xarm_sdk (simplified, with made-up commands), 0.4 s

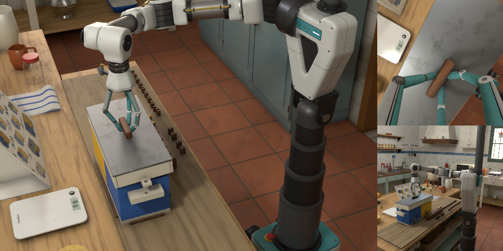R 597 -178 240, -1 0 -100, -99 15 1, 25, tips 0 -14 202, 16 13 199, -16 13 200. Base. Camera 1084 1137 1212, -39 -72 -57, -87 48 -2
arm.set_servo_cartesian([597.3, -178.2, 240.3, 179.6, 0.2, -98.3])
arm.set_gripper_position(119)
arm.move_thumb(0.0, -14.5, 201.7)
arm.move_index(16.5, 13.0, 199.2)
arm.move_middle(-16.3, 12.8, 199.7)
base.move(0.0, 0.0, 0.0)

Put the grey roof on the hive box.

arm.set_servo_cartesian([598.5, -178.7, 236.3, 181.5, 0.2, -97.8])
arm.set_gripper_position(48)
arm.move_thumb(0.0, 6.0, 194.9)
arm.move_index(13.5, 2.0, 196.8)
arm.move_middle(-13.5, 1.1, 197.2)
base.move(0.0, 0.1, 0.0)
